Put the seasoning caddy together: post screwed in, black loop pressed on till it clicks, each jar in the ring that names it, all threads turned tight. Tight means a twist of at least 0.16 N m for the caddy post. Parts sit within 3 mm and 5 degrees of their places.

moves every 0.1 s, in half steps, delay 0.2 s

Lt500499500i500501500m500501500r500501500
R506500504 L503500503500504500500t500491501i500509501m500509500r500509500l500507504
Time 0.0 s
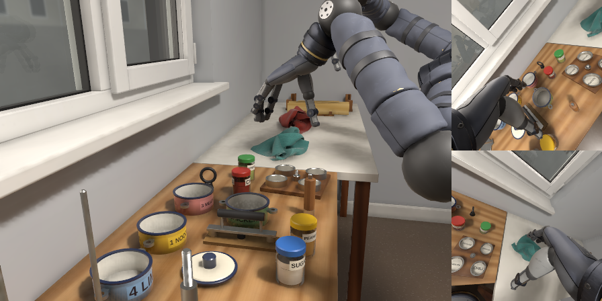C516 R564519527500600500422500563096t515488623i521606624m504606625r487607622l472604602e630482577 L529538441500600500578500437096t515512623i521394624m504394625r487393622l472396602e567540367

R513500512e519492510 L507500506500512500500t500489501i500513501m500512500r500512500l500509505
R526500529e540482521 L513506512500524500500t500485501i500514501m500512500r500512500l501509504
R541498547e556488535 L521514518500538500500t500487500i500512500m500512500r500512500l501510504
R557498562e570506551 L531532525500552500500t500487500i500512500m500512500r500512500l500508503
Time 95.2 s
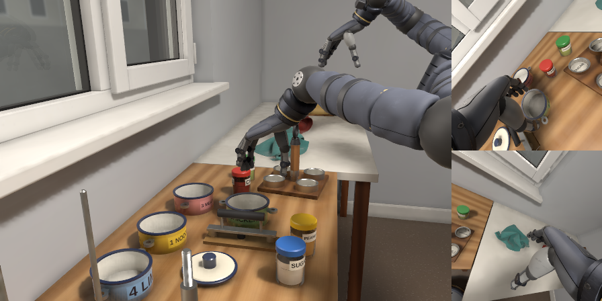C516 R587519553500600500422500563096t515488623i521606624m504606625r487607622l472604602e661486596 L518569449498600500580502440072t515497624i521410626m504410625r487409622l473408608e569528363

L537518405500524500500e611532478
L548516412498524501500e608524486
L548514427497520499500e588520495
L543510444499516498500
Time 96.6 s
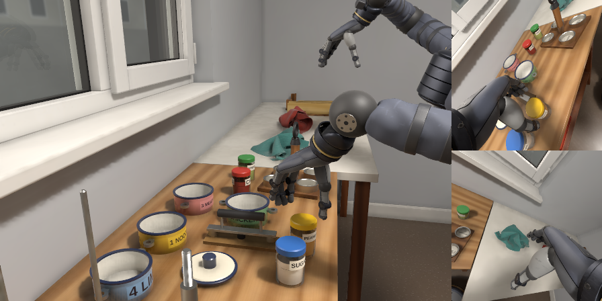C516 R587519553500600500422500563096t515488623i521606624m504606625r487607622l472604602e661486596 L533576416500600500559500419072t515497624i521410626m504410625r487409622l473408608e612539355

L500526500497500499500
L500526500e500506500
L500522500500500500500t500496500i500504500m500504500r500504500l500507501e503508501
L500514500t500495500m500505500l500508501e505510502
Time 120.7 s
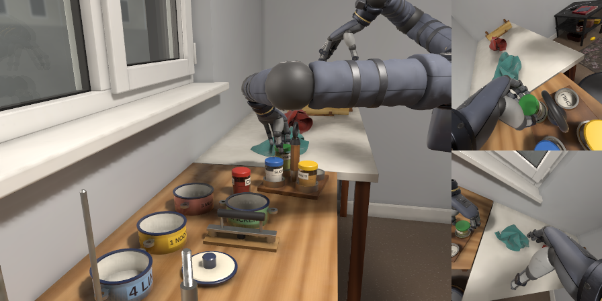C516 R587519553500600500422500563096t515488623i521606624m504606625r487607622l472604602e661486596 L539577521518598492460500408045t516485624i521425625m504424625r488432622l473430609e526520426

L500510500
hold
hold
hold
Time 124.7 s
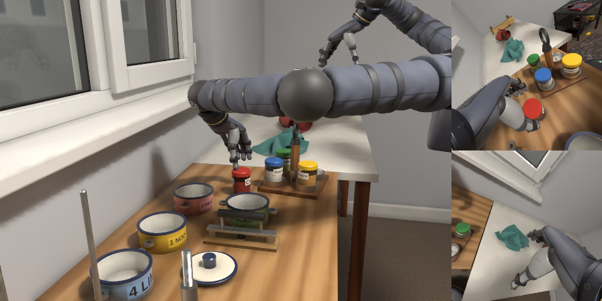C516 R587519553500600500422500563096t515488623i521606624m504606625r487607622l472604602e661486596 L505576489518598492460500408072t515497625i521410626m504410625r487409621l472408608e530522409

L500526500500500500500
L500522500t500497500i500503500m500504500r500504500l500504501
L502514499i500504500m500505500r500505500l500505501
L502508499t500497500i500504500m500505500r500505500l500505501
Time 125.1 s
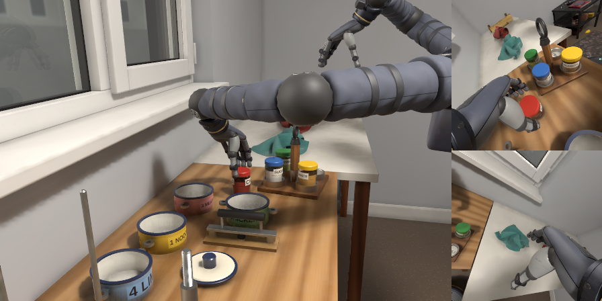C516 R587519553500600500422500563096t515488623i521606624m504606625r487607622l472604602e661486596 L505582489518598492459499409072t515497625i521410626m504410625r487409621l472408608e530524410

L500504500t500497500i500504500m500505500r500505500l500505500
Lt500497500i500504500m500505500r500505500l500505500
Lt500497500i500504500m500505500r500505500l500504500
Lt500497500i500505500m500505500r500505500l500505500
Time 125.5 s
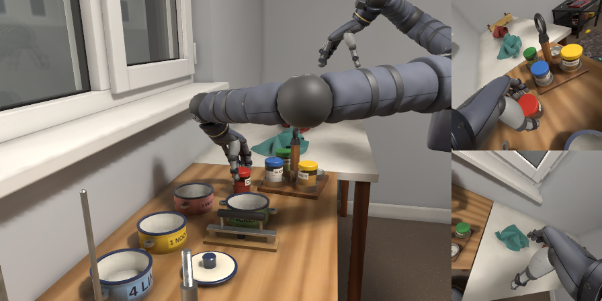C516 R587519553500600500422500563096t515488623i521606624m504606625r487607622l472604602e661486596 L505584489518598492459499409063t515493625i521415626m504416625r487416621l472415609e530525410

Lt500497500i500505500m500505500r500505500l500505500
Lt500496500i500505500m500505500r500505500
Lt500496500i500505500m500501500r500505500l500505500
Lt500496500i500505500m500499500r500505500l500505500
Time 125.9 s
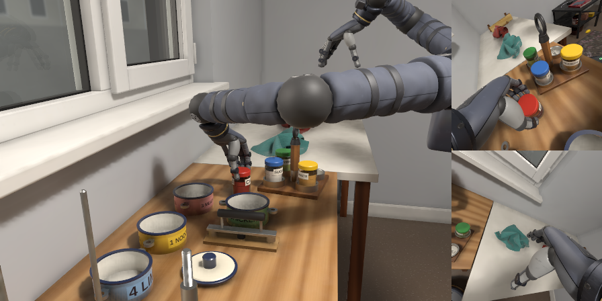C516 R587519553500600500422500563096t515488623i521606624m504606625r487607622l472604602e661486596 L505584489518598492459499409054t515490625i521421626m504422626r488422621l472421609e530525410

Lt500495500i500505500r500505500l500505500
Lt500500499i500501500r500505500l500505500
L500498500t500494499i499504499m500503499r500502500l500501500
L500490500t501487499i499507499m500505499
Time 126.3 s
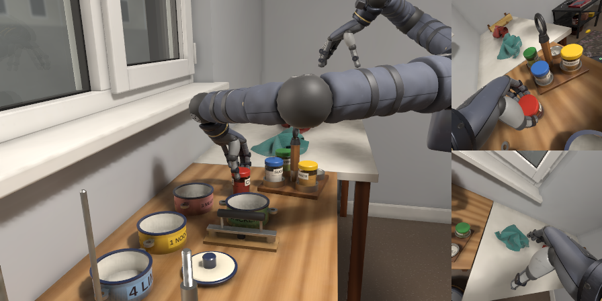C516 R587519553500600500422500563096t515488623i521606624m504606625r487607622l472604602e661486596 L505584489518598492459499409048t515486625i521424626m504422626r488428622l472427609e530525410

L500476500t501482497i499510498m500506498e499482498
L504452500500504500500m501505499e501476497
L513430500500510500500t501482497i500512498m501507499r500502500l500502500
L526414497500520500500
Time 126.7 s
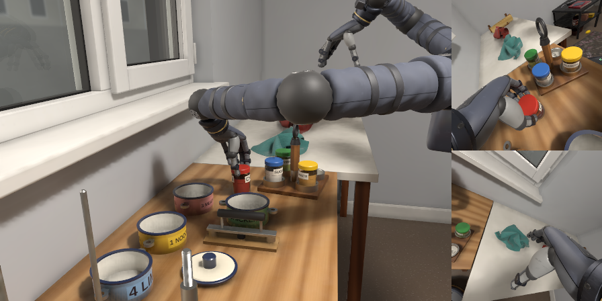C516 R587519553500600500422500563096t515488623i521606624m504606625r487607622l472604602e661486596 L505580489518598492459499409045t515484624i521425626m503423625r488429622l472428609e530523410

L540406494500534500500
L555412488500548500500
L569424485499560498500e497470516
L577446482499566498500
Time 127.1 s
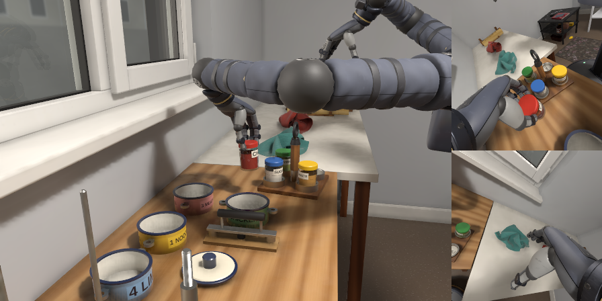C516 R587519553500600500422500563096t515488623i521606624m504606625r487607622l472604602e661486596 L512561488515598489442500419045t515484624i521425626m504424625r488431621l472430609e530518410

L578466482499568498500
L579486483499570498500
L581496487499570498500e493492528
L581500495497570499500
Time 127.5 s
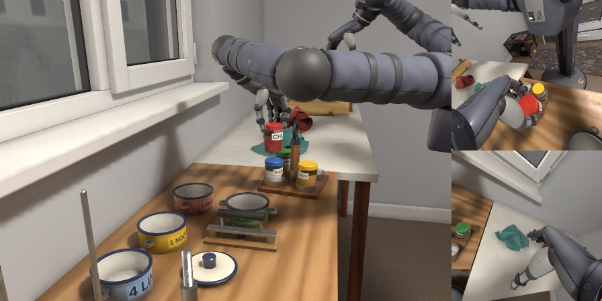C516 R587519553500600500422500563096t515488623i521606624m504606625r487607622l472604602e661486596 L528551484508598483410499457045t515484624i521425626m504424625r488431621l472430609e530513412

L581500506499568498500
L576500521499568498500
L570500534500568500500e491490584
L559502551500568500500e498474603
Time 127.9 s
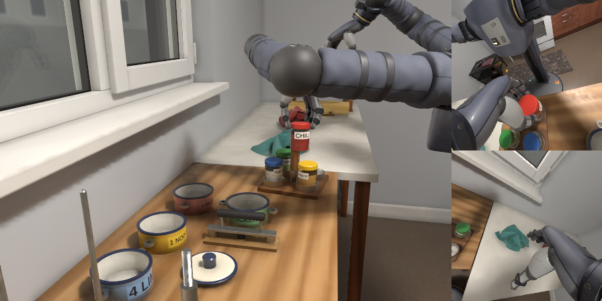C516 R587519553500600500422500563096t515488623i521606624m504606625r487607622l472604602e661486596 L546551484498598481400500508045t515484624i521425626m504424625r488431621l472430609e528512420

L547502564499568498500e508456614
L535514570499566498500e520450618
L526530569500564500500e531450612
L517548562500556500500e536458598
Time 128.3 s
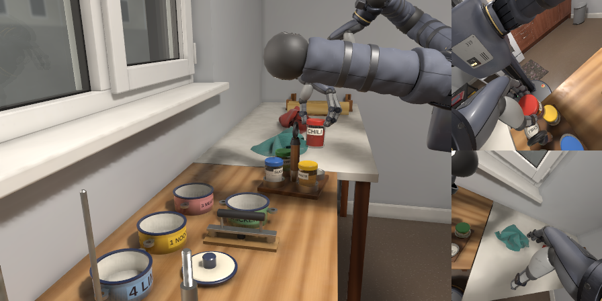C516 R587519553500600500422500563096t515488623i521606624m504606625r487607622l472604602e661486596 L557552496489598484418500558045t515484624i521425626m504424625r488431621l472430609e527507442

L510562550502546499500e536468580
L506568532502532499500e526488559
L503562518502518499500e511512536
L501546508e503518518
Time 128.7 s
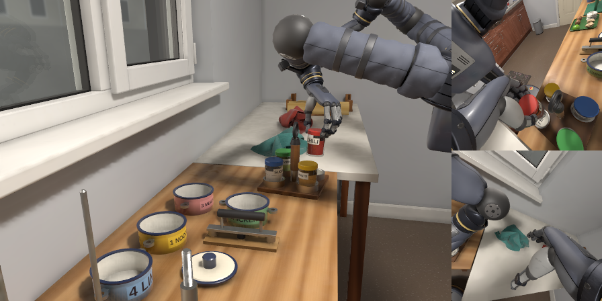C516 R587519553500600500422500563096t515488623i521606624m504606625r487607622l472604602e661486596 L560564509483598489447500585045t515484624i521425626m504424625r488431621l472430609e535498464

L499526503
L500512500
hold
hold
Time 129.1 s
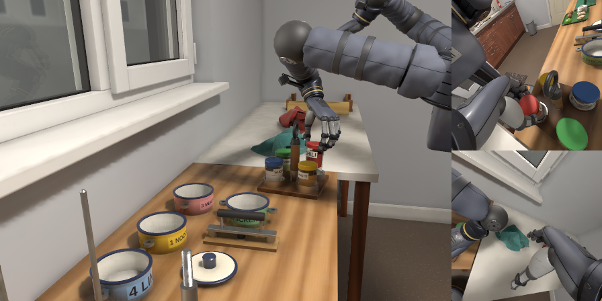C516 R587519553500600500422500563096t515488623i521606624m504606625r487607622l472604602e661486596 L560573510483598490451500587045t515484624i521425626m504424625r488431621l472430609e536500470

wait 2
L501504497
L503510497t502482497m500507498
L503516497
L502520499
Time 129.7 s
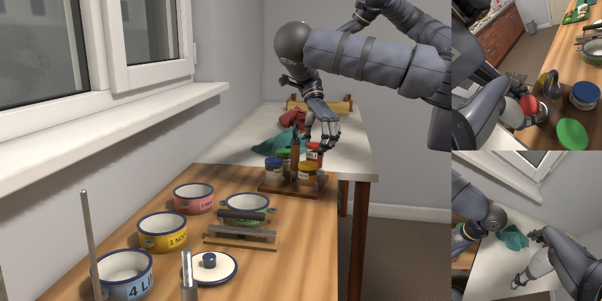C516 R587519553500600500422500563096t515488623i521606624m504606625r487607622l472604602e661486596 L560573510483598491451500587045t515484624i521425626m504424625r488431621l472430609e536501470

L500522500
L500520500
L500514500
L502510499
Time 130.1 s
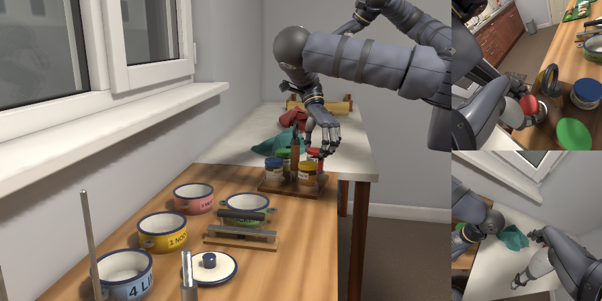C516 R587519553500600500422500563096t515488623i521606624m504606625r487607622l472604602e661486596 L561578510483598491451500587045t516485624i521425626m504424625r488431621l472430609e536504470

hold
hold
hold
Lt500491499i500506499m500503499
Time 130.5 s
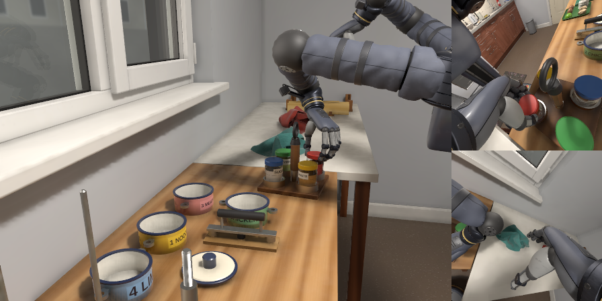C516 R587519553500600500422500563096t515488623i521606624m504606625r487607622l472604602e661486596 L561580510483598491451500587045t517485624i521425626m504424625r488431621l472430609e535505471

Lt499500500i500501500m500501500
Lt500502500i500498500m500498500r500498500l500498500
Lt500502500i500497500m500497500r500497500l500497500
Lt500503500i500496500m500496500r500495500l500495500
Lt500507500i500491500m500492500r500488500l500488500
Lt499511500i500487500m500488500r500482500l500481499
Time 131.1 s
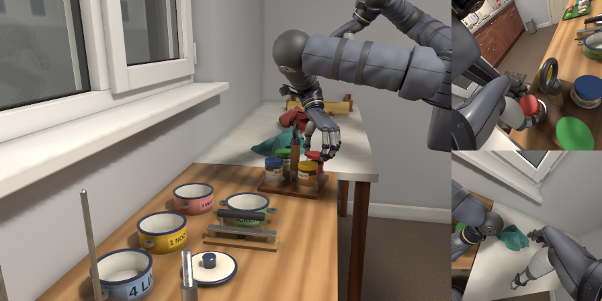C516 R587519553500600500422500563096t515488623i521606624m504606625r487607622l472604602e661486596 L561580510483598491451500587049t517487624i522423626m504423625r488430622l472428609e535505470

Lt499508500i499490500r500484500
Lt499504500
hold
hold
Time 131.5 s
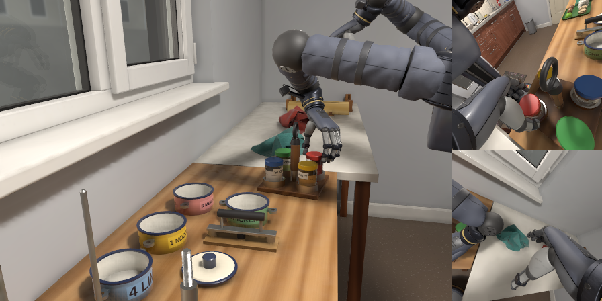C516 R587519553500600500422500563096t515488623i521606624m504606625r487607622l472604602e661486596 L561580510483598491451500587070t516497624i522411626m504411625r487413622l472409609e535505471

hold
L500498500
L500492500
L500478500
L500466500e505474496
L504452494t500506500i500493500m500494500r500493500l500495498
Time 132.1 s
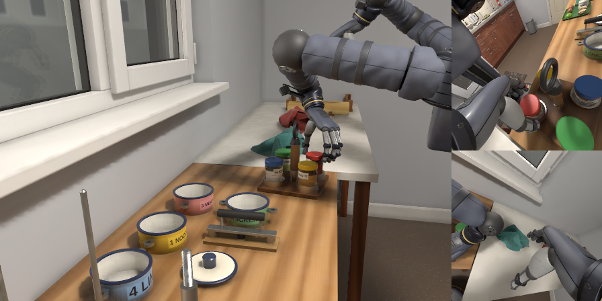C516 R587519553500600500422500563096t515488623i521606624m504606625r487607622l472604602e661486596 L561579510483598491451500587072t515497624i521410626m504410625r487410622l472408608e535505470

L507438485
L513428472l500495498
L519422459e501452461
L527422445e502448452
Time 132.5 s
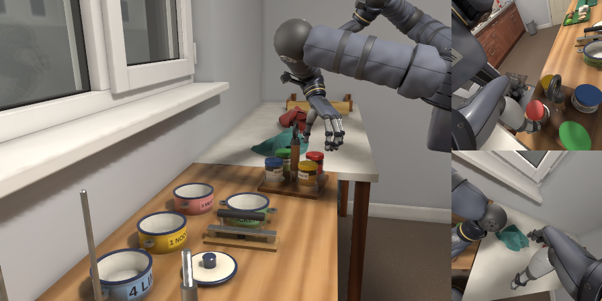C516 R587519553500600500422500563096t515488623i521606624m504606625r487607622l472604602e661486596 L562569508483598491451500587082t515502624i521405626m504405625r487404622l472404607e536499467

L533426434e501452444
L536438429498500501500e502460442
L536450429e503468444
L531466435e501478451
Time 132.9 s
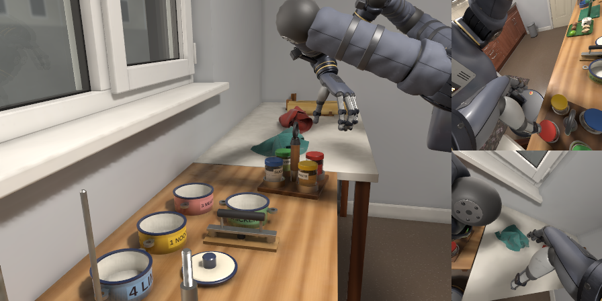C516 R587519553500600500422500563096t515488623i521606624m504606625r487607622l472604602e661486596 L567552497483598491451499587085t515503624i521403626m504404625r487403622l472402606e536488456

L525480448e499486462
L518490463e499494475
L511496479e497498482
L505500490e499500492
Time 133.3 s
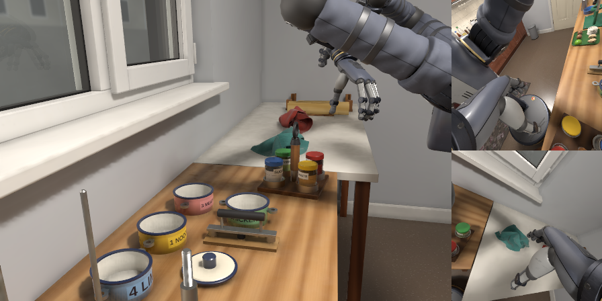C516 R587518553500600500422500563096t515488623i521606624m504606625r487607622l472604602e661486596 L574544483482598491452499588085t515503624i521403626m504404625r487403622l472402606e536482445

hold
hold
L500500500
hold
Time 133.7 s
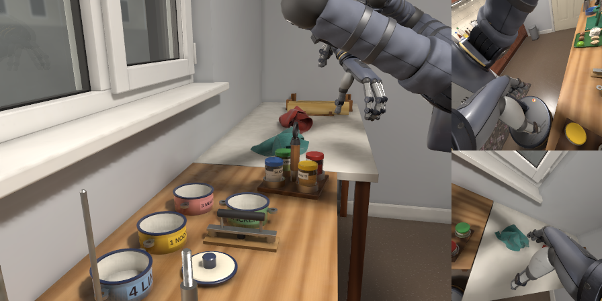C516 R587519553500600500422500563096t515488623i521606624m504606625r487607622l472604602e661486596 L576543480482598490451500587085t515503624i521403626m504404625r487403622l472402606e536482443

hold
hold
hold
hold
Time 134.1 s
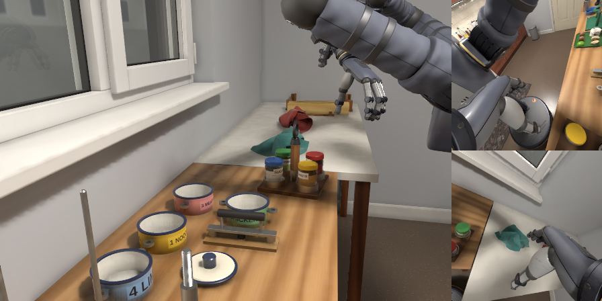C516 R587519553500600500422500563096t515488623i521606624m504606625r487607622l472604602e661486596 L576543480483598490451500587085t515503624i521403626m504404625r487403622l472402606e536482443

hold
hold
hold
hold
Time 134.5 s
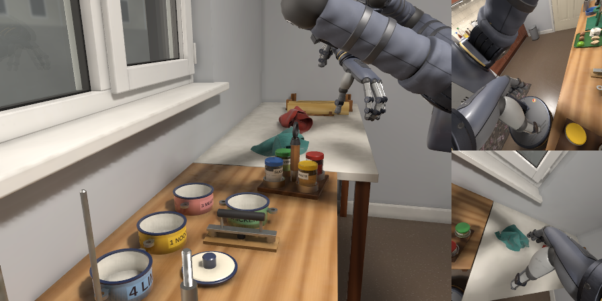C516 R587519553500600500422500563096t515488623i521606624m504606625r487607622l472604602e661486596 L576543480483598490451500587085t515503624i521403626m504404625r487403622l472402606e536482443

done
